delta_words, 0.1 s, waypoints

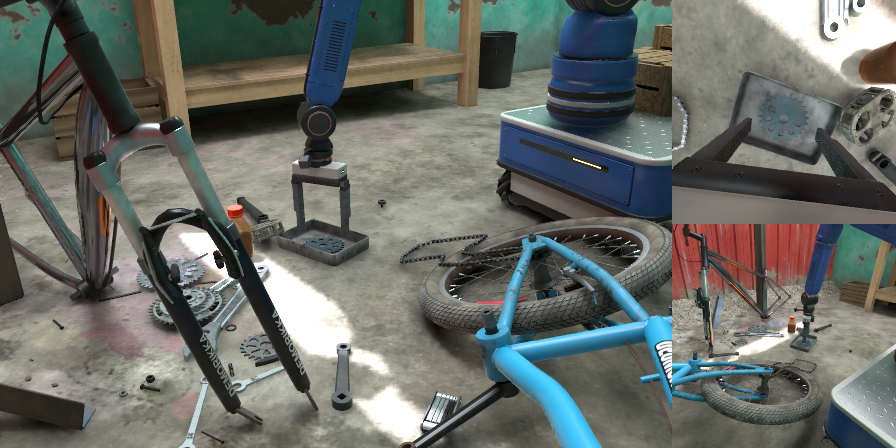R -60 632 1494, 1 100 0, -87 1 49, 118. Camera 691, -2 39 92, 100 4 0

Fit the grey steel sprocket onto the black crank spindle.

R left 2 down 9 near 5
